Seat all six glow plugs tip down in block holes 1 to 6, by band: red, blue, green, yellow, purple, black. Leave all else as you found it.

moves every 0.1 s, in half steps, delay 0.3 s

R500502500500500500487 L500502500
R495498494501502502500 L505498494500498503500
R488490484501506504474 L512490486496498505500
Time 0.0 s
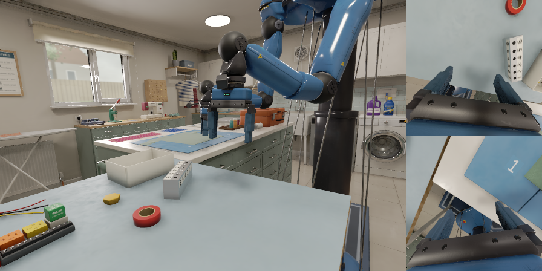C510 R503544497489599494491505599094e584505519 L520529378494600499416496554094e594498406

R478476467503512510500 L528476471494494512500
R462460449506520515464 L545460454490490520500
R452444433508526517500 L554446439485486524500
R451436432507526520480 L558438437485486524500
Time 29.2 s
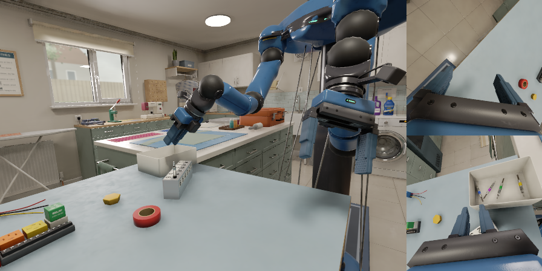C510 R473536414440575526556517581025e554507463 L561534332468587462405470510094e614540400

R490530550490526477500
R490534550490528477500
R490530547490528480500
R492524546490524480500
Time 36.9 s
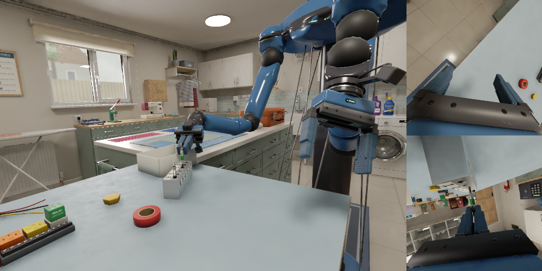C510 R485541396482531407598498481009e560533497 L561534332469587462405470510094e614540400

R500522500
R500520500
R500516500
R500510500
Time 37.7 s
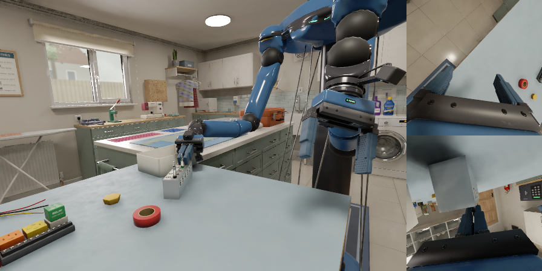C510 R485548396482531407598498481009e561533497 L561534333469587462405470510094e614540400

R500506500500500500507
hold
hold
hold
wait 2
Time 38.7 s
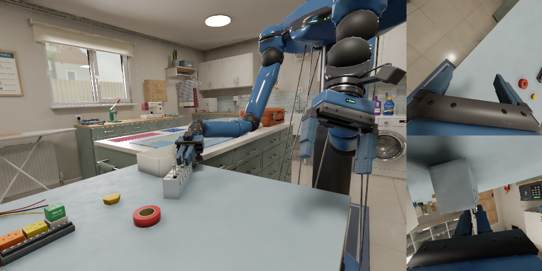C510 R485549396482531407598498480016e561533497 L561534332469587462405470510094e614540400

R493440510511496502500
R486444521520494500500
R478460531528492501500
R472482536532490503500
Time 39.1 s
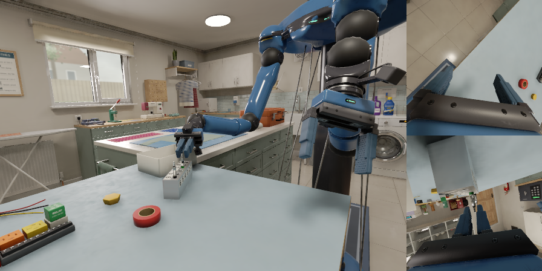C510 R484541397483533407598499482016e560532497 L561534332469587462405470510094e614540400

R472502539532488503507
R474518542534488502500
R474526542534488502500
R472526546532490503500
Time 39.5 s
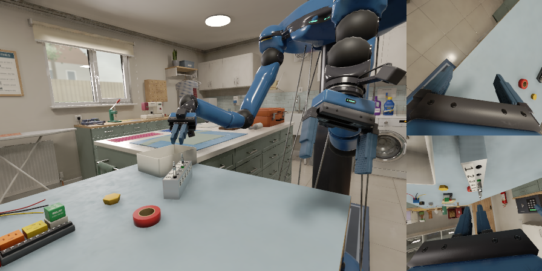C510 R479534404488552416599504488016e553528494 L561534332468587462405470510094e614540400

R472526546532490503500
R470524547532490503500
R470522550534488502500
R471520552534488502500
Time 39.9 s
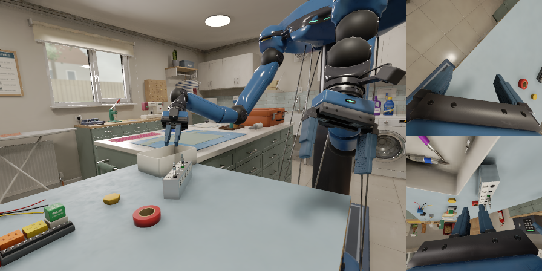C510 R474538413493571430600508498023e545522493 L561534332469587462405470510094e614540400

R471518552532490503500
R470518553532490503500
R468516554534490502500
R466512555534490502500
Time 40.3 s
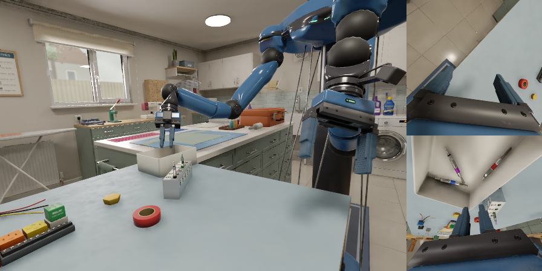C510 R467543425497586450599508509023e538515491 L561534332469587462405470510094e614540400

R468510554532490503500
R477508540522492503500
R487506522514496502500
R494504512508498501500
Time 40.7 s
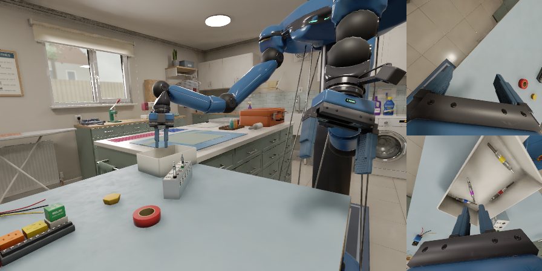C510 R460546437499596472598507518023e531507489 L561534332469587462405470510094e614540400

hold
hold
hold
R500510497499500498494
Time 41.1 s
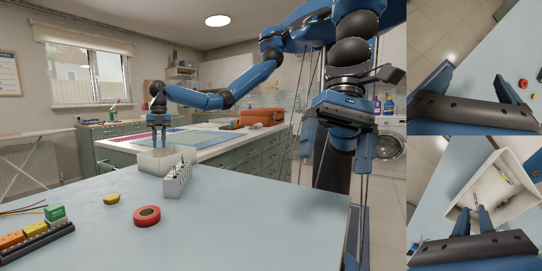C510 R457547441498598482597506522023e528503488 L561534333469587462405470510094e614540400

R500524497500500497500
R499544498501500494500
R500558497501500494500
R500564497501500494500
R499564498
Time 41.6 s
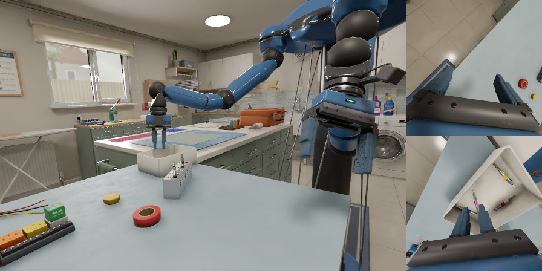C510 R457549441500598482597505522021e528503488 L561534333469587462405470510094e614540400

R500548500
R500528500
R500514500500500500500
hold
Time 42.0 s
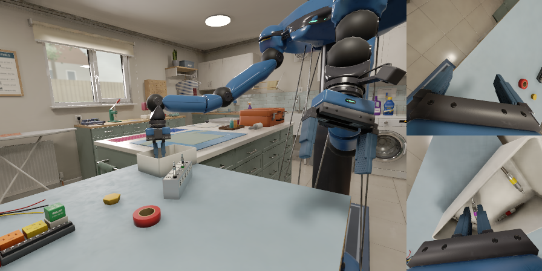C510 R457562441504598483597500523017e526500487 L561534332469587462405470510094e614540400

hold
R500504500500500500483
hold
hold
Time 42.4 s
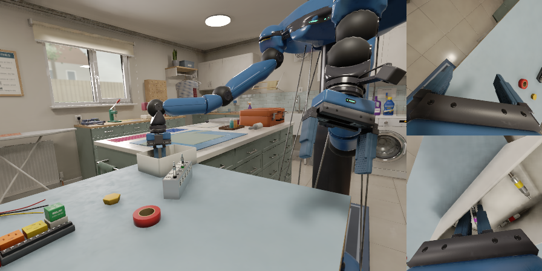C510 R457566441504598483597500523017e526499487 L561534333468587462405470510094e614540400

hold
hold
hold
hold
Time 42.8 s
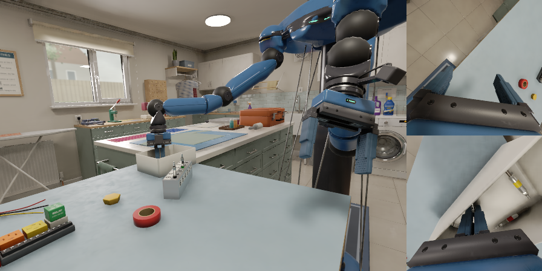C510 R458566441504598483597500523009e526499487 L561534333468587462405470510094e614540400

hold
hold
hold
R497496500
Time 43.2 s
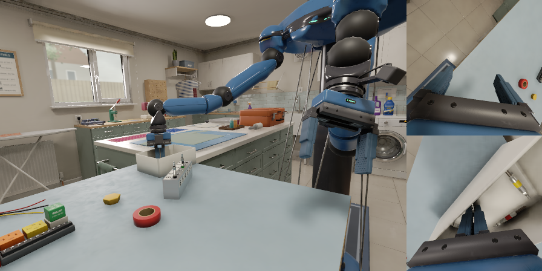C510 R458566441504598483597500523009e526499487 L561534333468587462405470510094e614540400

R497486500
R501466494502498503500
R506450488506494508500
R510436477512488516500
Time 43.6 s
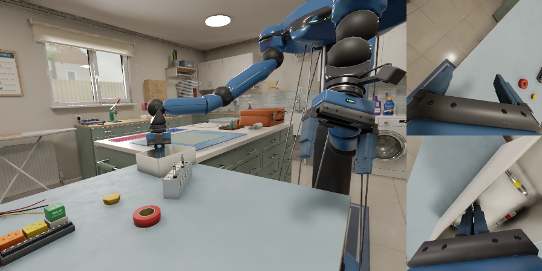C510 R457565441504598483597500523009e526499487 L561534332469587462405470510094e614540400

R514430469514482522500
R515426464516478525500
R515428464518478524500
R515428464516480525500
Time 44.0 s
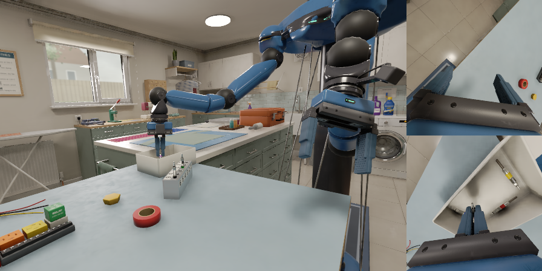C510 R459552437496599489595508529009e529502485 L561534333469587462405470510094e614540400

R515430464516480525500
R516440465516480525500
R515452464516478525500
R516470465516478525500
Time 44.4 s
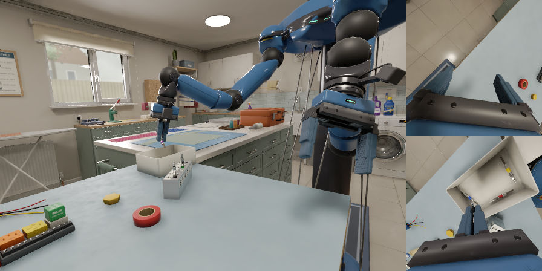C510 R462536429477597499586521546009e535504477 L561534332469587462405470510094e614540400

R514482465516480525500
R514492465516480525500
R515498464516480525500
R515502464516478525500
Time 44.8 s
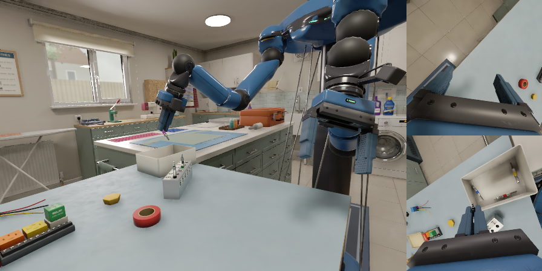C510 R466526421459591506573529562009e542504471 L561534332469587462405470510094e614540400

R515502464518478527500
R516502465516480528500
R516502465515480526500
R515500464516478525500
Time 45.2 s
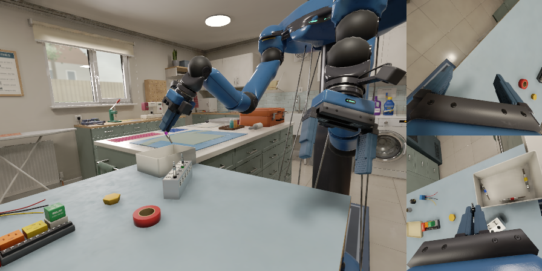C510 R469525413441580509556532577009e549508466 L561534332469587462405470510094e614540400

R515502464516478525500
R515502464516480525500
R516502465516480525500
R515502464515478526500
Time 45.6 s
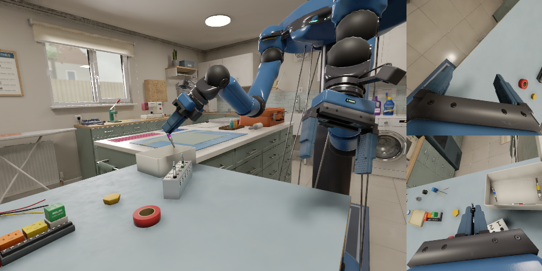C510 R472525405425566507536531588009e557512465 L561534332469587462405470510094e614540400

R515508464516478525500
R516514465516480525500
R518520464516480525500
R517528462516478525500
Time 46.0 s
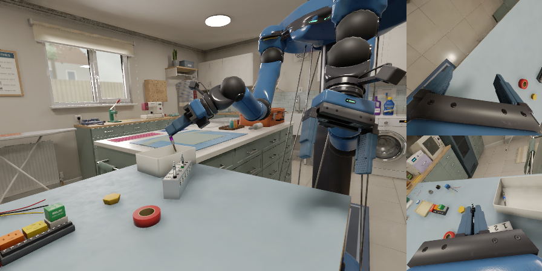C510 R475525397413550501516524596009e563515465 L561534332469587462405470510094e614540400

R515532464515478526500
R515530464515478526500
R516524465515480524500
R512516473510484517500
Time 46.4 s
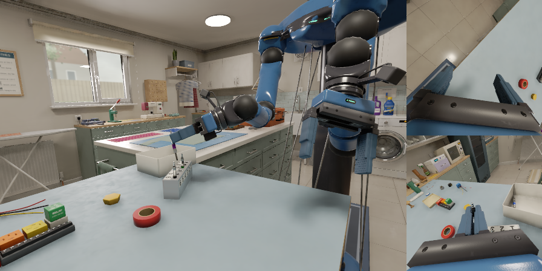C510 R479530389406532492496513599009e568518465 L561534332469587462405470510094e614540400

R508512484506490511500
R504506492504496505500
hold
hold
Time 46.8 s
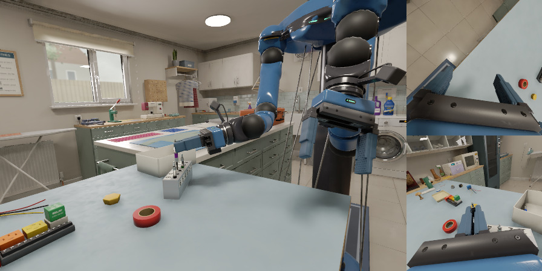C510 R482534383403519482482502598009e571520466 L561534332469587462405470510094e614540400

hold
R498508501
R498514501
R498516501
R500518500
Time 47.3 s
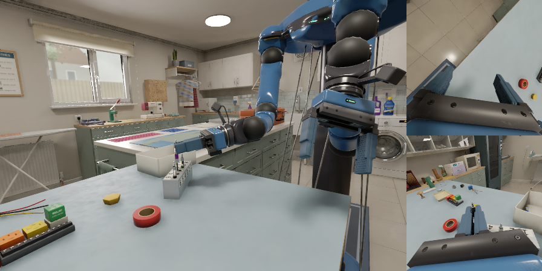C510 R482535382403518482481500598009e571520466 L561534332469587462405470510094e614540400

R500522500
R500524500
R500526500
R500526500
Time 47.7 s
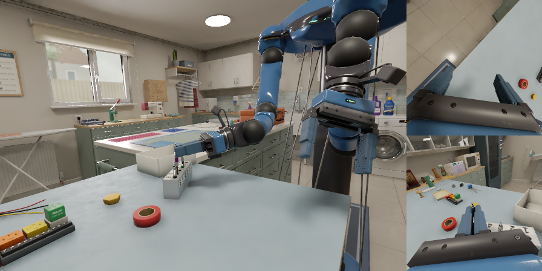C510 R482538382403518482481500598009e571520466 L561534332469587462405470510094e614540400

R500526500
R500526500
R500524500502500499500
R499520498
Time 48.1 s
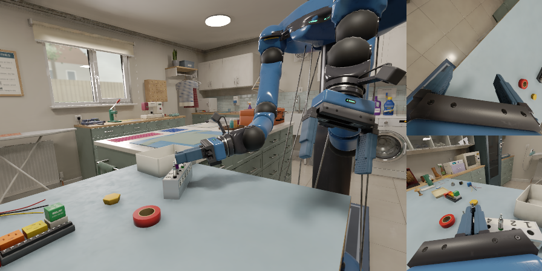C510 R482543382403518482481500598009e571519465 L561534332469587462405470510094e614540400

R500516500
R500510500
R500506500
hold
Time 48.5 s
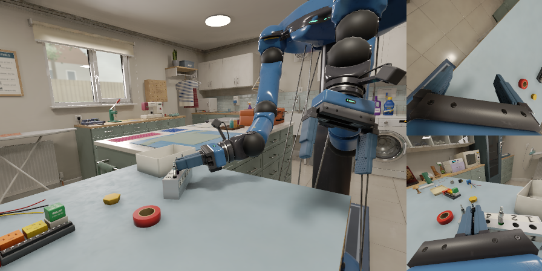C510 R482547382403518482481500598009e570518464 L561534332469587462405470510094e614540400

hold
R499504498500500500510
R499504498500500500507
hold
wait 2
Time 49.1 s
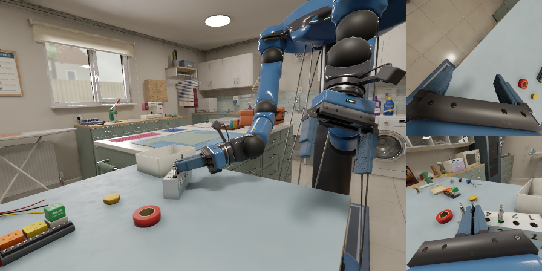C510 R482548382403518482481500598009e570517464 L561534332468587462405470510094e614540400

R500502500
hold
hold
hold
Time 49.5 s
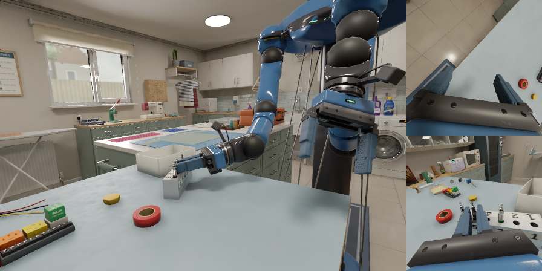C510 R482548382403518482481500598016e570517464 L561534332469587462405470510094e614540400

R499474498
R499448498
R498444504499500496500
R495454514497502490500
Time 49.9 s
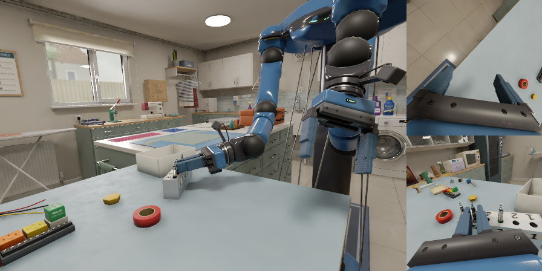C510 R482548383403518482481500598016e570518464 L561534333469587462405470510094e614540400

R487472522494508479500
R481494532493510470500
R480502533492510469500
R481506534493510468511
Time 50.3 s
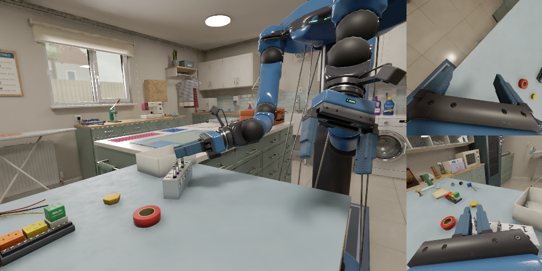C510 R481537384404522482482502598016e571521467 L561534332468587462405470510094e614540400

R481502534492510466500
R482502536492510466500
R482504536492512466500
R481504534492512466500
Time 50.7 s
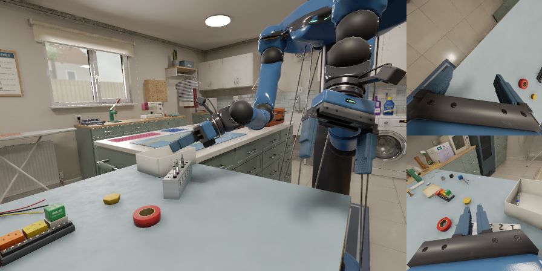C510 R477536391410542487491510599016e567521469 L561534332469587462405470510094e614540400

R481502534492510466500
R482504536492510466500
R481502534490510467500
R481502534493510468500
